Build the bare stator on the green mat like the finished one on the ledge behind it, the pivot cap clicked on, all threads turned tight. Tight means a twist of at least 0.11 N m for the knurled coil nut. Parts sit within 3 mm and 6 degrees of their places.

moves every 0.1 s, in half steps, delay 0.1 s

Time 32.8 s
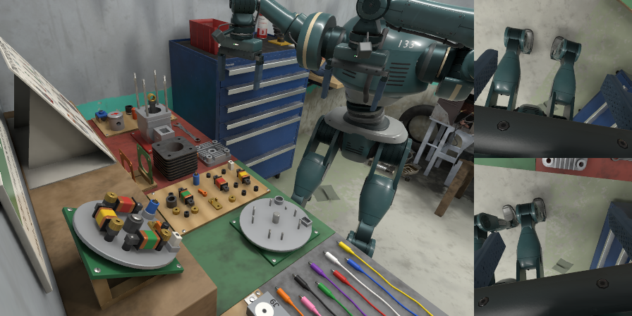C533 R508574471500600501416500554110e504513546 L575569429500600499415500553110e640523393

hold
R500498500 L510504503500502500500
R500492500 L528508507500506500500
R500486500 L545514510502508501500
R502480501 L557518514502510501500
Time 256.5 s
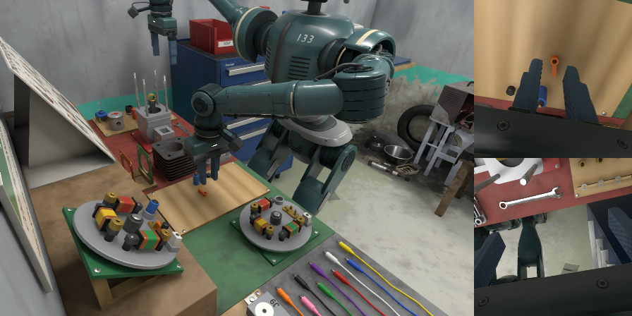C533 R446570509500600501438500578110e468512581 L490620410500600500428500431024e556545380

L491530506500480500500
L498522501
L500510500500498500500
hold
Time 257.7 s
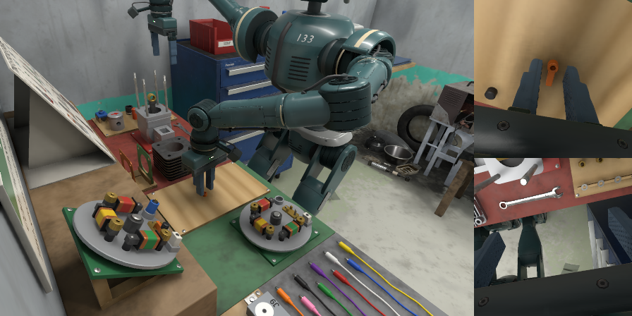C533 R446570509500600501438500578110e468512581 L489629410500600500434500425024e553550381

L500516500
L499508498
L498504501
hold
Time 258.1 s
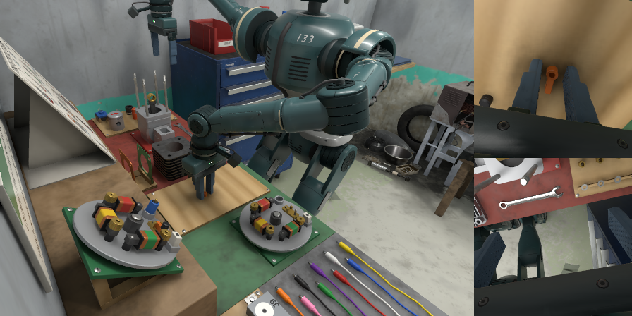C533 R446570509500600501438500578110e468512581 L489631410500600500434500425024e553551381

L500500500
hold
hold
hold
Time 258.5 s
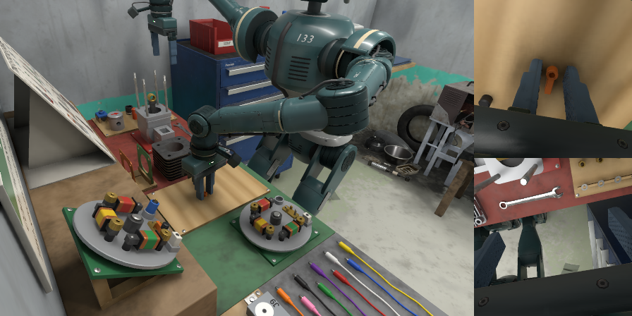C533 R446570509500600501438500578110e468512581 L489632410500600500434500425024e553551381

L500500500500500500476
hold
hold
hold
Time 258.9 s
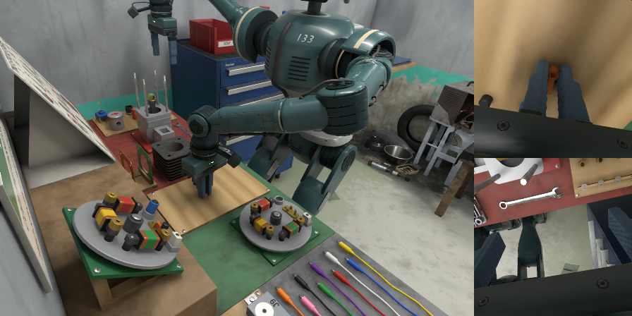C533 R446570509500600501438500578110e468512581 L489632410500600500434500425011e553551381

hold
hold
L500490500
L503472501
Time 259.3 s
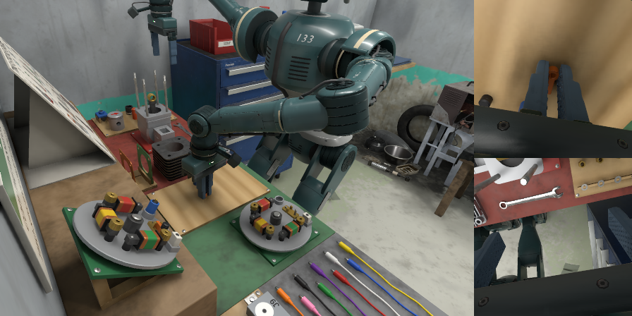C533 R446570509500600501438500578110e468512581 L489631410500600500434500425011e553551381

L512450497
L528430489500502500500
L553430481500506500500
L578448473500508500500e578462473
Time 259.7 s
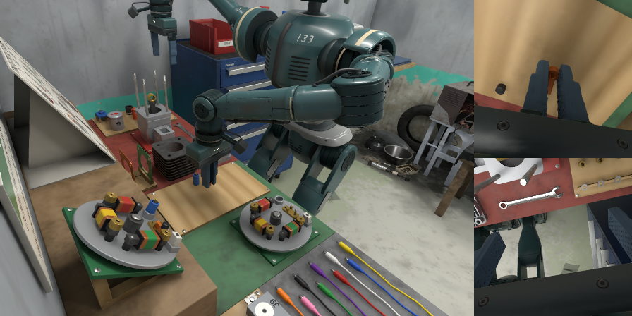C533 R446570509500600501438500578110e468512581 L495618408500600500433500426011e561544377

L594470466499508498500e594478471
L602488463499508498500e604492475
L603498463500510500500
L601500461500510500500
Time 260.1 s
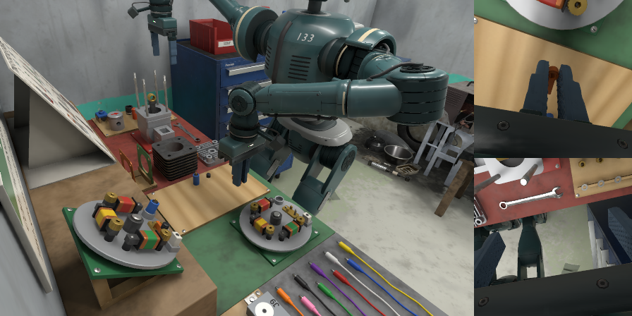C533 R446570509500600501438500578110e467512581 L517613400499600500428499431011e584541372

L601500461499510498500
L603504463499510498500
L594506466501508497500
L579512472499506498500
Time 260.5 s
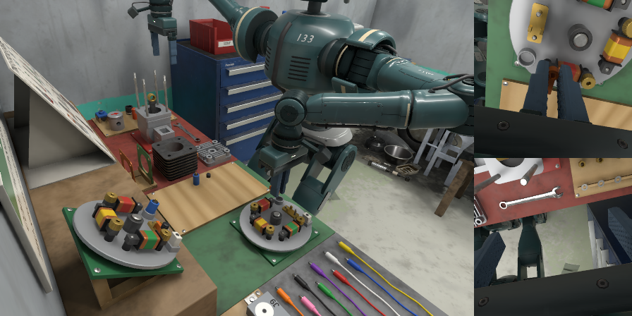C533 R446570509500600500438500578110e467512581 L538614393499600500423500436011e610545374

L555520480499506498500
L524528490
L504526499
hold
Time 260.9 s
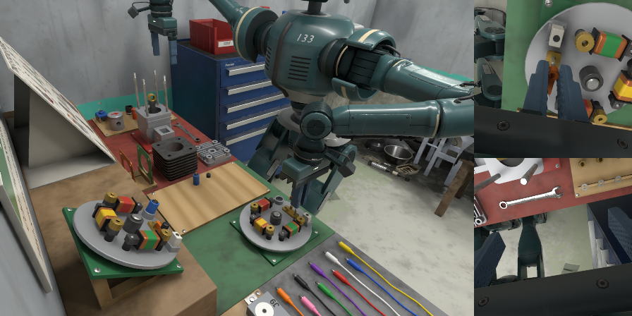C533 R446570509500600501438500578110e467512581 L546618390500600500422500438011e618547376

hold
hold
L498506501500496500500
L498510501500494500500
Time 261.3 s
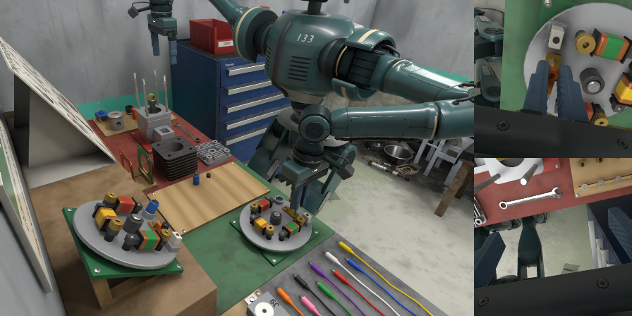C533 R446570509500600501438500578110e467512581 L546619390500600500422500438011e617548376

L500510500
L499508498e497494499
L499510498
L499512498
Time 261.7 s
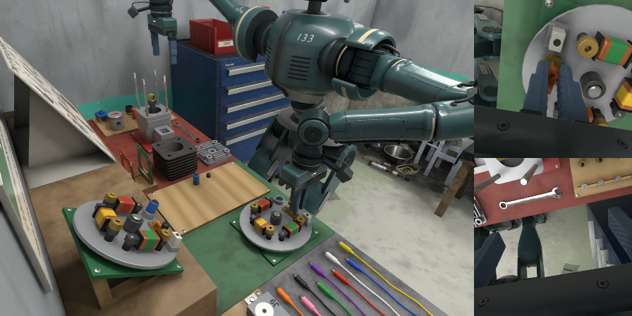C533 R446569509500600501438500578110e467511581 L545622390500600500423500436011e616547375

L500518500
L500526500
L500516500
L500506500
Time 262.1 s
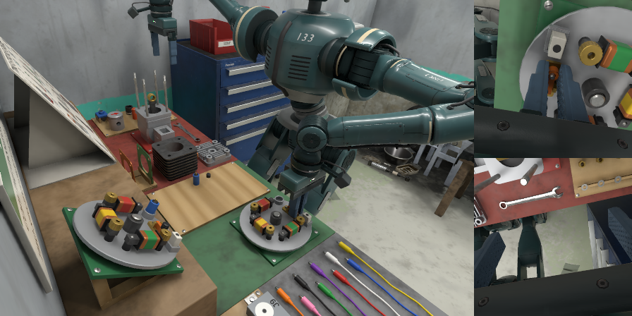C533 R446570509500600501438500578110e467511581 L546625390500600500423500436011e616548375

L500502500
hold
hold
L500502500500500500511
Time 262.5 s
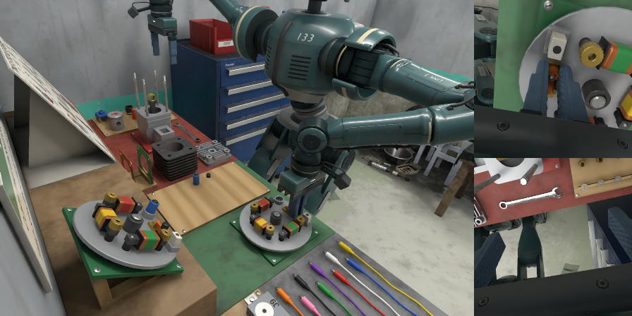C533 R446570509500600501438500578110e467511581 L545625390500600500423500436011e616548375

hold
hold
hold
L500490500
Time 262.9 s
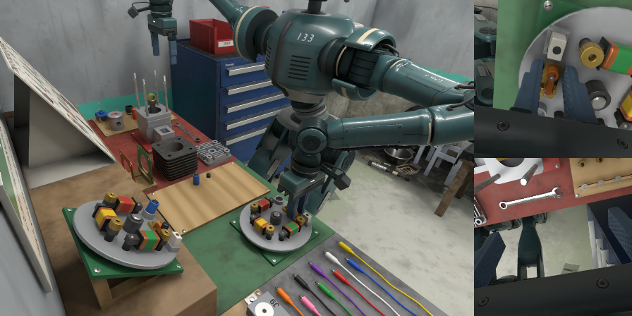C533 R446570509500600501438500578110e467511581 L545626390500600500423500436022e616548375

L500474500
L489464509
L467464524
L445472540
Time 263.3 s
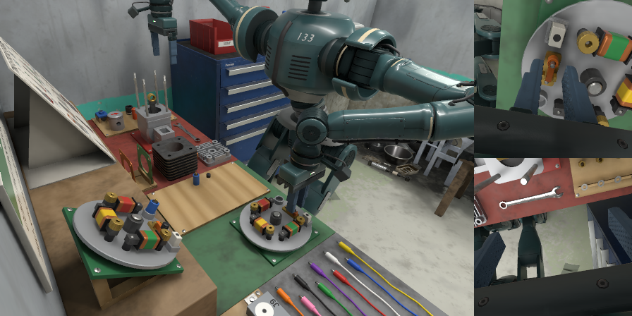C533 R446569509500600501438500578110e467511581 L542619393500600500423500436022e613547374

L428486553e406478482
L421496560
L417498562
L418500563
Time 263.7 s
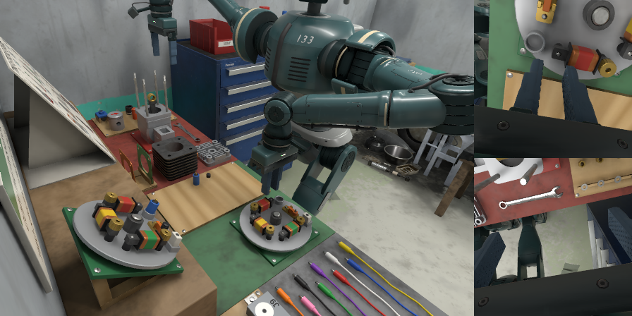C533 R446570509500600501438500578110e468512581 L525617405501600500423500436022e590543372

L419500561
L419500561
L419500561
L419502561e405496532
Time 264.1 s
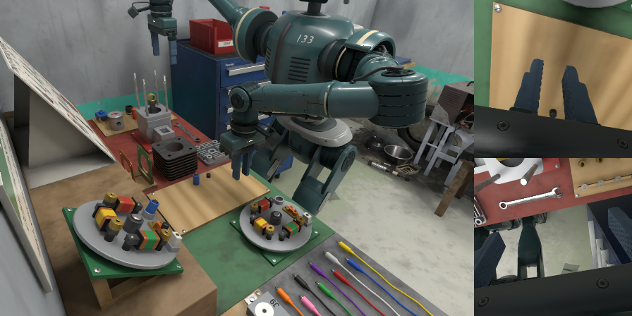C533 R446570509500600501438500578110e468512581 L508617418501600500423500436022e566543376

L421504560
L429512554
L443520545
L460524529
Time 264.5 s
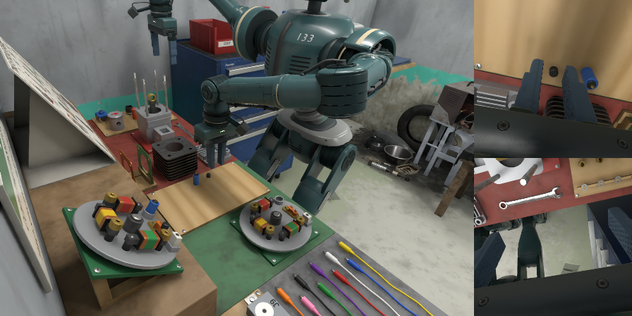C533 R446570509500600501438500578110e467512581 L493619429501600499423500436022e551544383

L481528512
L494524502
hold
hold
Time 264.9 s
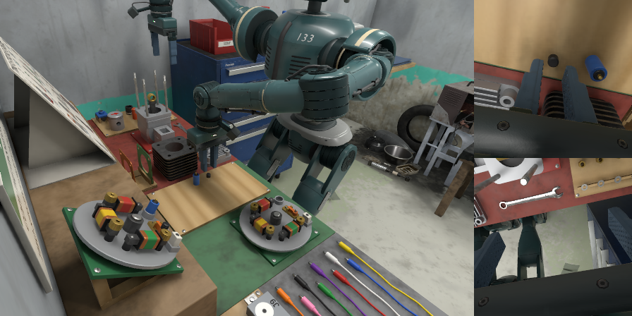C533 R446570509500600501438500578110e467512581 L489625432500600500423500436022e545547386

hold
hold
L499506498
L497512499
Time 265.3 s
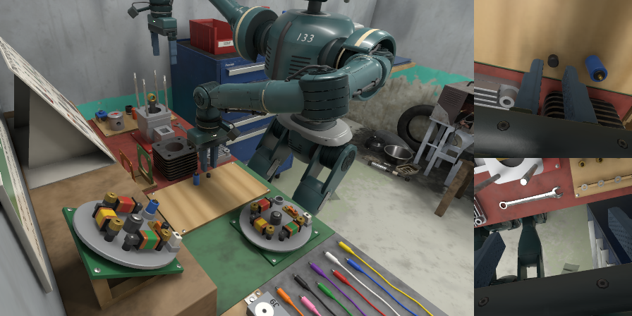C533 R446570509500600501438500578110e467512581 L489624431500600500423500436022e545547386

L498516501
L500516500
L500518500
L500520500
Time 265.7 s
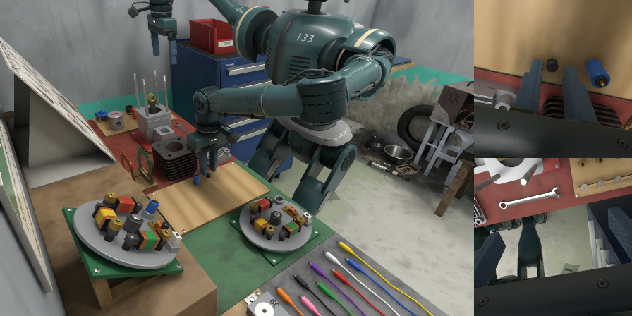C533 R446570509500600501438500578110e467512581 L489628431500600500423500436022e545549387

L501516502
L500508500
L500504500
hold
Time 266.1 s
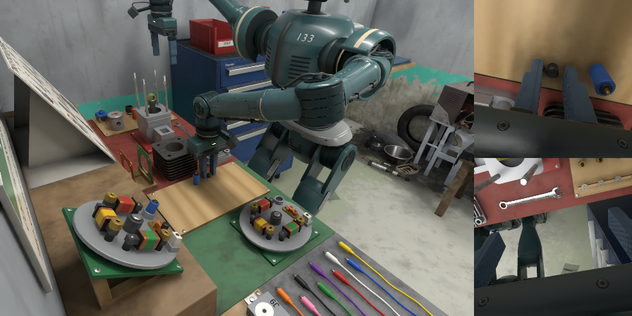C533 R446570509500600501438500578110e467512581 L489631431500600500423500436022e544551387

hold
hold
L500500500500502500478
hold
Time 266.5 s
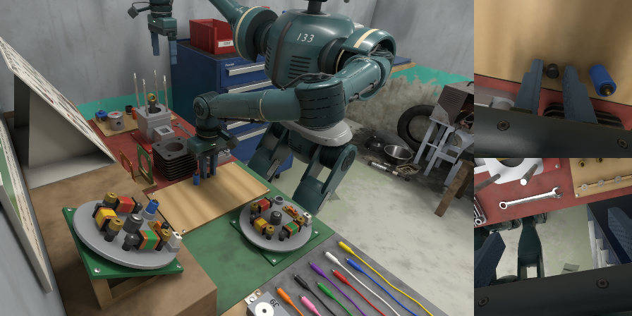C533 R446570509500600501438500578110e467512581 L489631432500600500423500437019e544551387

hold
hold
hold
hold
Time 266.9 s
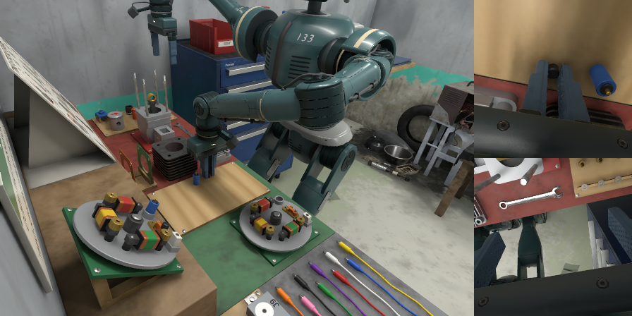C533 R446570509500600501438500578110e467512581 L489631432500600500423500437012e544551387

L502490499
L502472499
L508450493
L522432485
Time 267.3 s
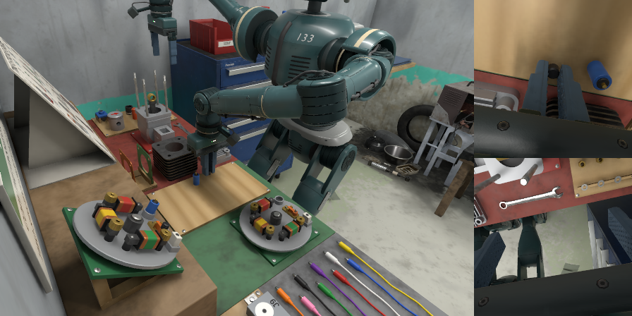C533 R446570509500600501438500578110e467512581 L490625431500600500423500437012e546548386

L542432470
L563448453e571464463
L576468443e592474456
L583486438e600492460
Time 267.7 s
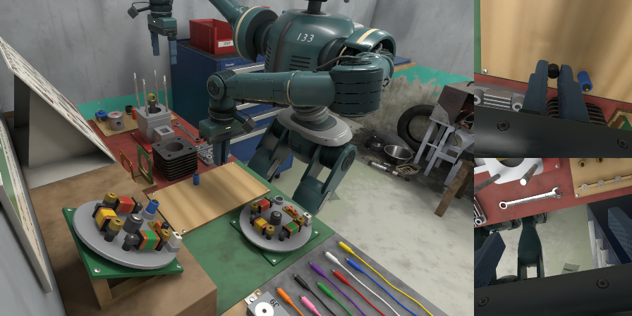C533 R446570509500600500438500578110e467512581 L503613422499600500423499437012e561540378

L586496435e605498466
L586500435e607498476
L587500437
L587500437499502498500
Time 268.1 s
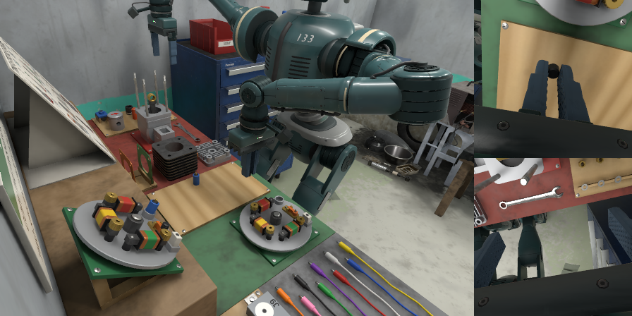C533 R446570509500600501438500578110e467512581 L519613410500600500423500437012e579540373

L584500436
L585504438
L578508443
L565512452
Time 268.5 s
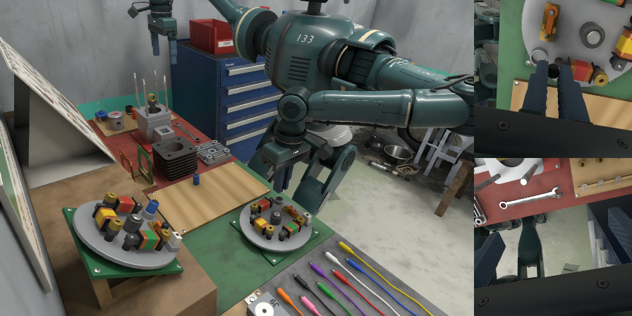C533 R446570509500600500438500578110e468512581 L538613396500600500422500437012e605544373

L543520468
L518528486e515504505
L503526497
hold
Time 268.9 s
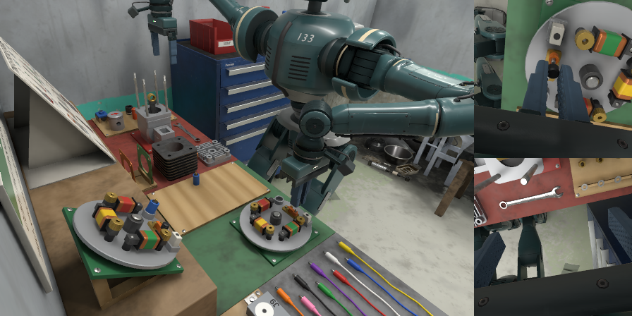C533 R446569509500600501438500578110e467512581 L545618390500600500422500437012e617547376

hold
hold
L500504500
L500508500
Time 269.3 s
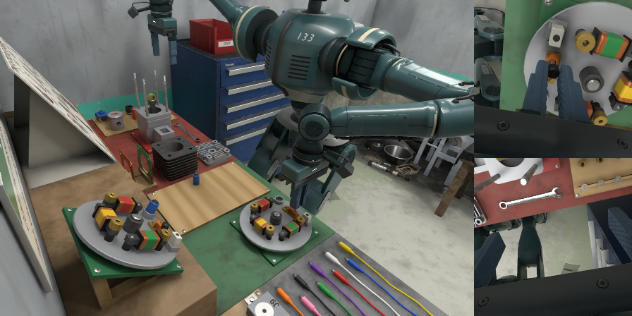C533 R446570509500600501438500578110e467511581 L545619390500600500422500437012e617547376

L500510500
L499510498
L499510498
L500510500
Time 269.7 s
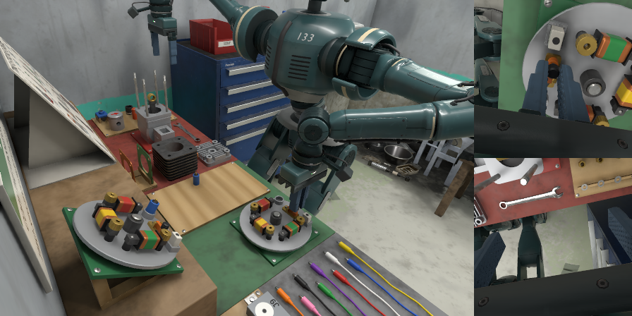C533 R446570509500600501438500578110e467511581 L545621390500600500422500437012e616548375

hold
L500506500
hold
hold
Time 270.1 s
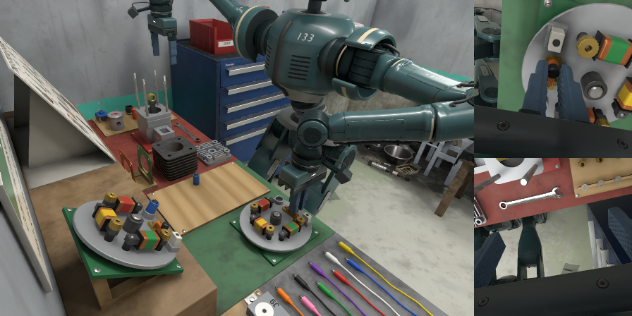C533 R446570509500600501438500578110e467511581 L545622390500600500422500437012e616548375

L500504500
L500508500
L500510500
L500514500
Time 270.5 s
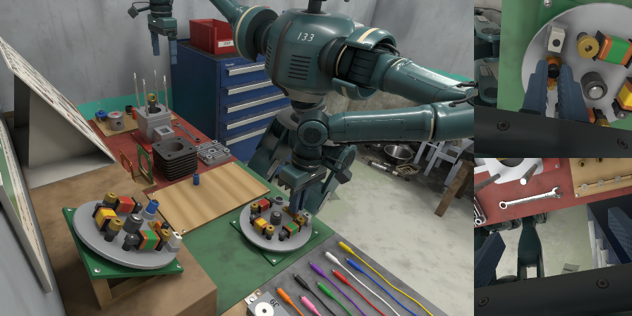C533 R446570509500600500438500578110e467511581 L545622390500600500422500437012e616548375

L500518500
L500520500
hold
hold
